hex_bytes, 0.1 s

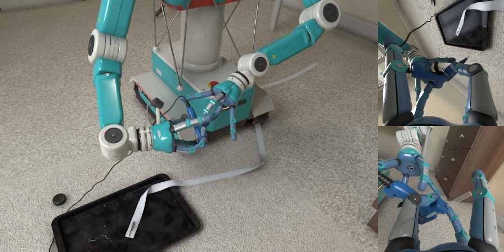R 44 489 568, 97 3 25, 21 44 -88, 25, tips 0 -19 122, 78 0 121, 0 20 122, -82 0 119. L 59 501 636, -64 48 -60, 13 84 52, 54, tips 0 33 123, 93 0 112, 0 -34 123, -93 0 112. Camera 803, 2 64 77, 100 -3 0

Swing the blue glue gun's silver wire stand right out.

800800800800800800EAA8008008008008008008008008008008008007CF82E80678189079B925800800800800800800800800800800800800
